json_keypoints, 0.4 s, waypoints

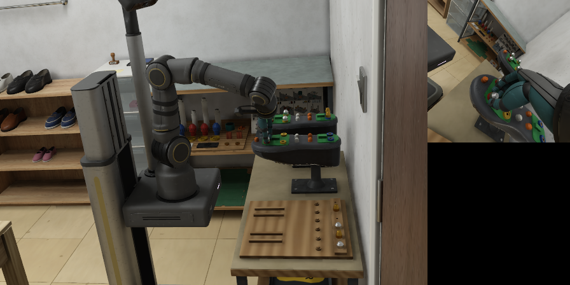R 371 9 190, -1 0 -100, 5 100 0, 14, tips 13 26 105, 20 53 106, 5 52 106. Base. Camera 515 -1448 790, -20 90 -38, 98 17 -11
{"arm": {"points": [372.1, 9.0, 309.8, 370.6, -7.7, 189.8, 372.2, 25.9, 189.8], "thumb": [13.2, 26.4, 104.7], "index": [20.2, 52.8, 105.7], "middle": [4.9, 52.4, 105.8]}, "base": [0.0, 0.0, 0.000]}

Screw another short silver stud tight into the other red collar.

{"arm": {"points": [371.5, 10.0, 309.0, 367.1, 0.2, 189.1, 374.5, 18.8, 189.0], "thumb": [13.4, 35.5, 102.0], "index": [19.2, 47.8, 103.7], "middle": [5.4, 47.4, 103.6]}, "base": [0.0, 0.1, 0.000]}
